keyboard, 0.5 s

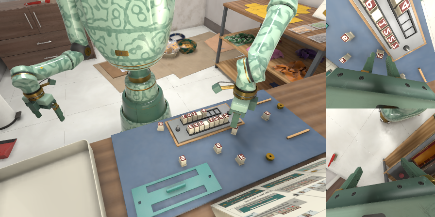R -535 583 594, 0 100 0, 98 0 -22, 110. L 231 510 465, 0 100 0, 47 0 88, 32. Base. Camera 585, -4 69 73, 100 5 0

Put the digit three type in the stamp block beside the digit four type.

L> d4 f3 s3 e2 z3
